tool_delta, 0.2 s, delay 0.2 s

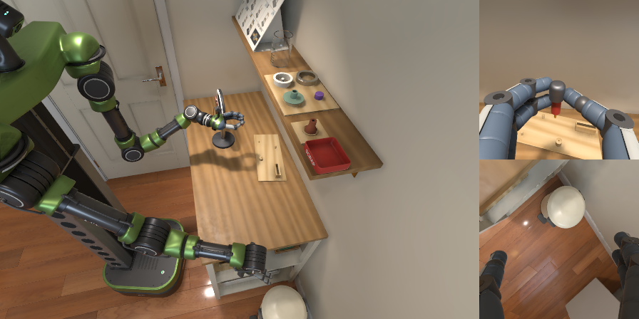R 64 1052 274, 29 95 -5, 89 -29 -35, 126, tips 0 -75 146, 12 74 147, -12 74 147. L 19 789 903, 97 9 22, 22 0 -98, 10, tips 0 12 143, 12 -16 146, -12 -14 145. Base. Camera 1917, 1 77 64, 100 -1 0

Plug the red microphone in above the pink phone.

R500500500500500500500 L559455447501499501490t500472484i500529485m500526486 B500500500
